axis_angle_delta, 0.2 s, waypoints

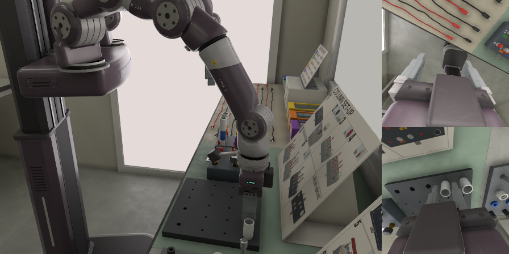R 463 -437 831, 1 0 -100, -28 -96 0, 33. L 444 219 984, 0 0 -100, 0 -100 0, 94. Base. Camera 294 -1039 1297, 5 92 -38, 100 -6 -1

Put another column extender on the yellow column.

right position: 0.0 0.1 0.0; gripper: 1.9
left position: 0.0 0.0 0.0; rotation: -0.85 -0.53 0.00 0.1
